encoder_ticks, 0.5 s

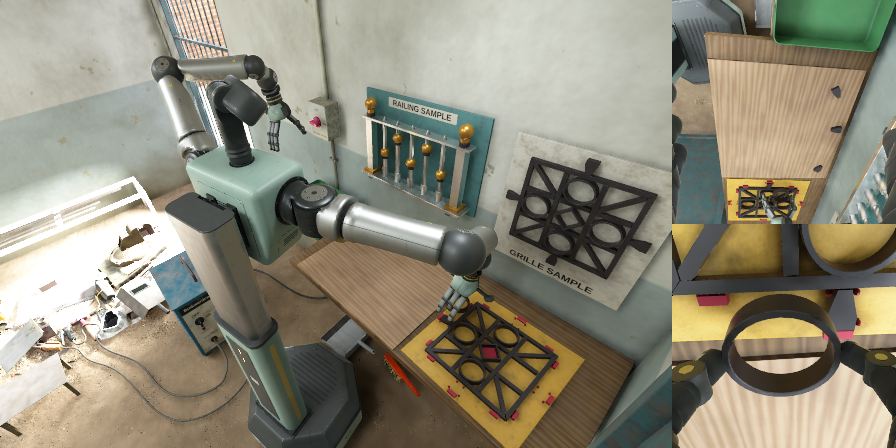R joints 92 84 -124 94 -55 5 -69, 382 -532 79, 3 13 -99, -98 20 0, 70, tips 0 -46 145, 23 78 145, 0 42 147, -23 78 145. L joints -18 135 40 119 -63 45 -34, 444 244 488, 5 -17 -98, 98 -17 8, 126, tips 0 76 145, 23 -74 147, 0 -74 147, -23 -74 147. Torso joints 840. Base. Camera -403 -732 1058, 57 53 -63, 61 -78 -10
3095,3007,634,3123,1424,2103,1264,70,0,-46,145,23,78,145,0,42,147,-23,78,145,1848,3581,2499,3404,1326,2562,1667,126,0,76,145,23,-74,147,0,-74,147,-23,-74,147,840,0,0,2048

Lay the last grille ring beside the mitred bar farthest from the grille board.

3059,3048,643,2899,1384,2204,758,56,0,-34,145,23,78,145,0,23,144,-23,78,145,1848,3581,2498,3403,1326,2562,1666,126,0,76,145,23,-74,147,0,-74,147,-23,-74,147,840,0,0,2048
